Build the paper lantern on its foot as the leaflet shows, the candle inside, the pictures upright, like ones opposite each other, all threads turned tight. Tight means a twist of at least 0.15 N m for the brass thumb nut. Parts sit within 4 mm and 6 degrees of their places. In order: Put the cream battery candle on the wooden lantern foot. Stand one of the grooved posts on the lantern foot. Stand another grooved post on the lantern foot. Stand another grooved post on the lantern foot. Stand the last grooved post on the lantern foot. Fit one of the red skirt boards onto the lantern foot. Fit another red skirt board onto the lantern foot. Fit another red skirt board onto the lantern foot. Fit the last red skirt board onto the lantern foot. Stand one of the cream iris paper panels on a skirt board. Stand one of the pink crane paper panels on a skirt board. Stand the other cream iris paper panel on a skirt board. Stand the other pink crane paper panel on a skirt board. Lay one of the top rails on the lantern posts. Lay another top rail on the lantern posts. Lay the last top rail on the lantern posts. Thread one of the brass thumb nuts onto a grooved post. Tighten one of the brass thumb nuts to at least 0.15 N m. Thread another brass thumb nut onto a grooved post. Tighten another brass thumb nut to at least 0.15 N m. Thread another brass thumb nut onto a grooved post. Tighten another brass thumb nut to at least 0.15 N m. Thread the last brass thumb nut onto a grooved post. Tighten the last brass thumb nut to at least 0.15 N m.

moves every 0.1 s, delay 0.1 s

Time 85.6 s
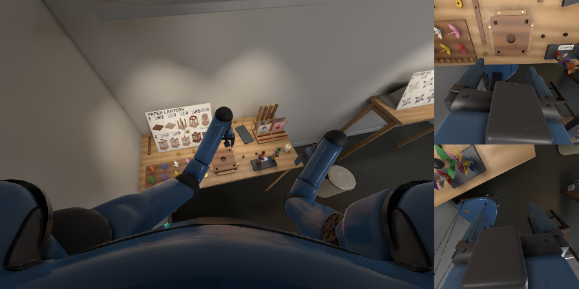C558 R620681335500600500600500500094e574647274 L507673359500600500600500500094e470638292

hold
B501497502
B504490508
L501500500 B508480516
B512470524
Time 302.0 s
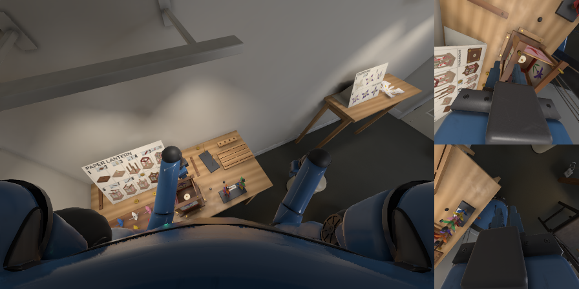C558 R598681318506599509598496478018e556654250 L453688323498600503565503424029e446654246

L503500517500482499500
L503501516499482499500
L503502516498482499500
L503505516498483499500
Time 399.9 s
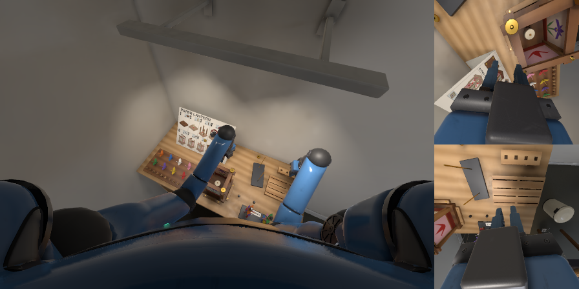C558 R598681318506599509598497478018e556654250 L508685343500600500418500442036e466646278

L477502500500483500500
L477503499500482500500
L478503499500481500500
L479503498500482501500
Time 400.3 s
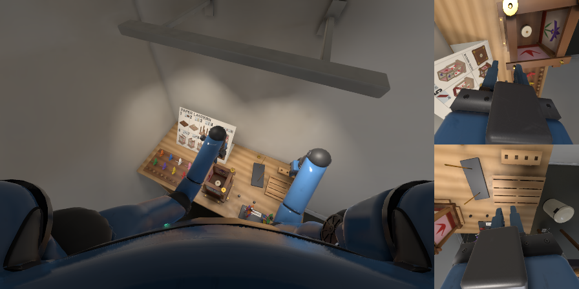C558 R598681318506599509598497478018e556654250 L498686343500600500437500422036e461648275

L479502497500482501500
L478503496500482500500
L478503495500482500500
L479503494500482500500
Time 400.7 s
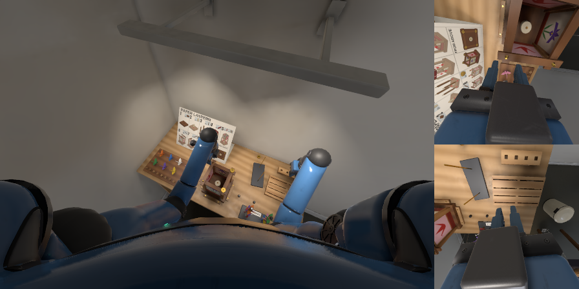C558 R598681318506599509598497478018e556654250 L488687341500600500461500408036e457650271

L481503493500482501500
L482503491500482501500
L482503490500482500500
L483504489500482500500
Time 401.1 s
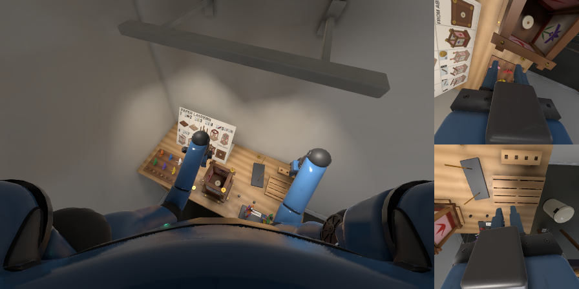C558 R598681318506599509598497478018e556654250 L480688337500600500488500401036e453652266

L483503487500482500500
L484503486500482500500
L484504485500482501500
L485504484500482501500
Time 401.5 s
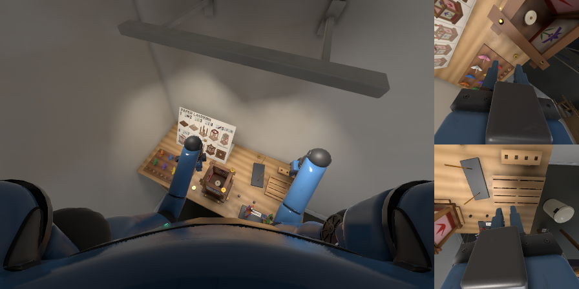C558 R598681318506599509598497478018e556654250 L473690332500600500516500401036e450653258

L486504484500482500500
L485505483500483500500
L485513482500483500500
L486523482500482500500
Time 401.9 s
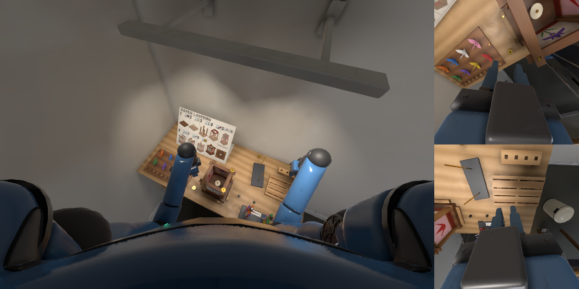C558 R598681318506599509598497478018e556654250 L466694324500600500542500409036e447654249

L488535483500483500500
L490544485500487500500
L494550490500492501500
L497551496
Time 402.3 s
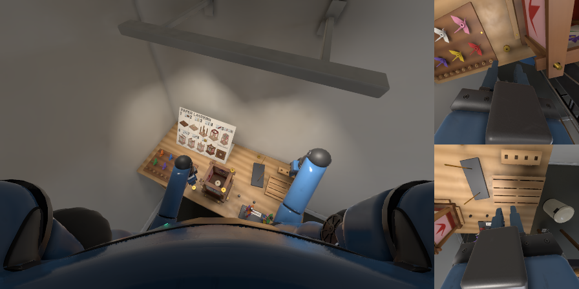C558 R598681318506599509598496478018e556654250 L462712318499600500560500420036e445654241

L499548499
L500542501
L500531501
L500520500
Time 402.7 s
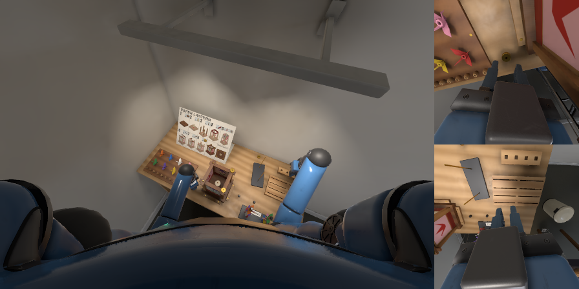C558 R598681318506599509598496478018e556654250 L462731318499600499560500420036e445654242

L500511499
L500506500
L500503500
L500502500
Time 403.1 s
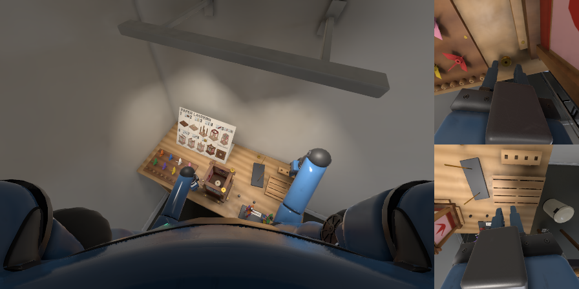C558 R598681318506599509598496478018e556654250 L462735318499600500560500420036e445654243

hold
hold
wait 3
L499499500
hold
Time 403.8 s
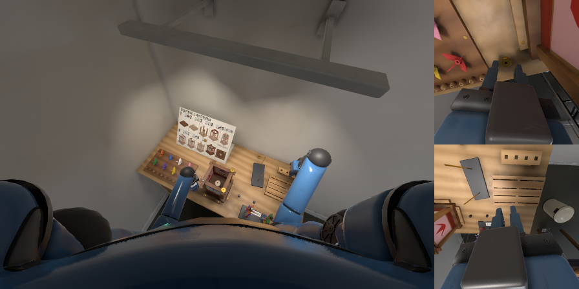C558 R598681318506599509598496478018e556654250 L462735318499600500560501420036e445654243

hold
hold
L500510500500499499500
L500519500
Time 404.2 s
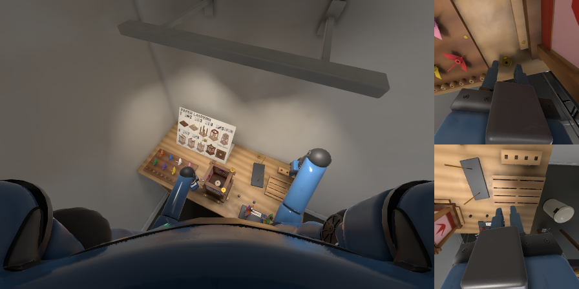C558 R598681318506599509598496478018e556654250 L461736318500600500560500420036e445654243

L500518500
L500513500
L500507499
hold
